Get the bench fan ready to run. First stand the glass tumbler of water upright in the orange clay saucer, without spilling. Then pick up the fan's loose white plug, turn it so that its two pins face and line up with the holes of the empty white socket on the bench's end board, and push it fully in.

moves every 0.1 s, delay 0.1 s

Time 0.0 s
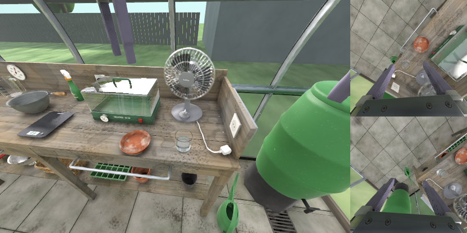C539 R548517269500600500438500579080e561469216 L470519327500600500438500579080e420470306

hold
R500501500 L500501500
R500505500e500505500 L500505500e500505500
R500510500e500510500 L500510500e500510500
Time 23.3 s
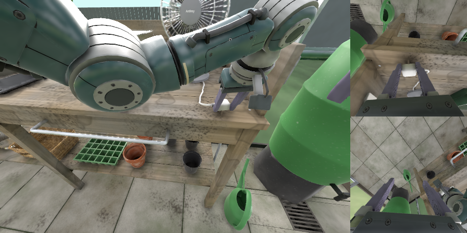C539 R548517269500600500438500579080e561469216 L538556328506590542400507498039e482513287

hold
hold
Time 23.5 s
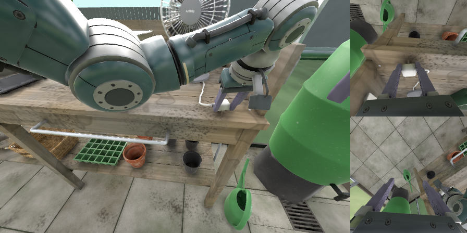C539 R548517269500600500438500579080e561469216 L538556328506590542400507498039e482513287

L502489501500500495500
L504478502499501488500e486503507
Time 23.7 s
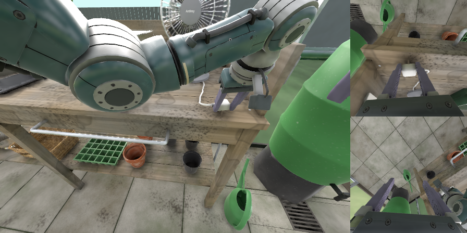C539 R548517269500600500438500579080e561469216 L538555328506590542400508498039e482513287

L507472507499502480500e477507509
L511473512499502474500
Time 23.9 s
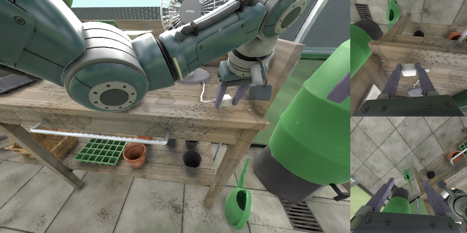C539 R548517269500600500438500579080e561469216 L539550329516590541402518499040e480514288

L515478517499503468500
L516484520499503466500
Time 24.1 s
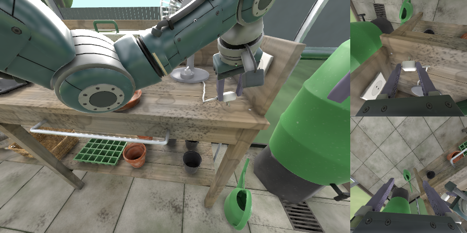C539 R548517269500600500438500579080e561469216 L541545331534585540407537500042e474515290

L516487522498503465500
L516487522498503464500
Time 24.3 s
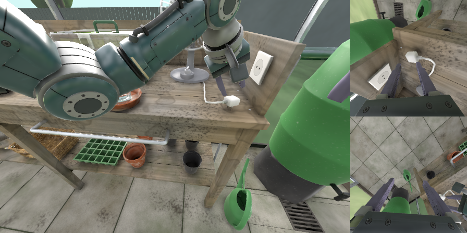C539 R548517269500600500438500579080e561469216 L545542336554575538419559501042e468518290

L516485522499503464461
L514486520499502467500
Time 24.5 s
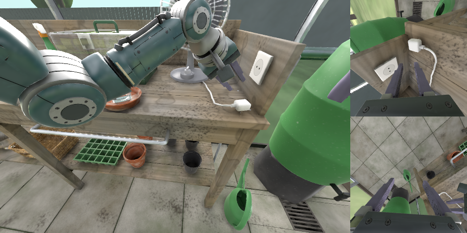C539 R548517269500600500438500579080e561469216 L548539340572559535436577502029e463520288

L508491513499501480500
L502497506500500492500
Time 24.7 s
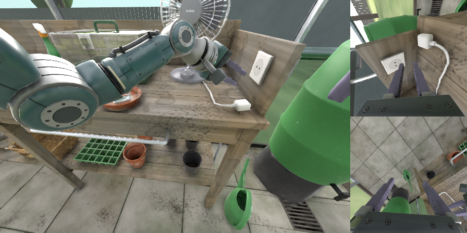C539 R548517269500600500438500579080e561469216 L551536344584543534454589501021e459521288

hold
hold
